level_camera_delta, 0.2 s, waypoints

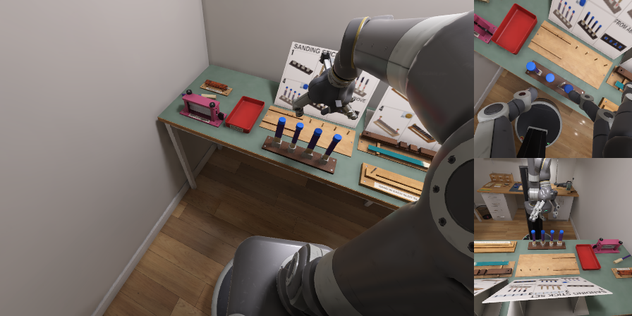R 249 445 501, 1 93 37, 100 -3 5, 59, tips 0 -42 176, 30 124 157, 0 40 178, -30 123 159. Base. Camera 715, 0 82 58, 100 0 0

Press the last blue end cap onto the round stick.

done
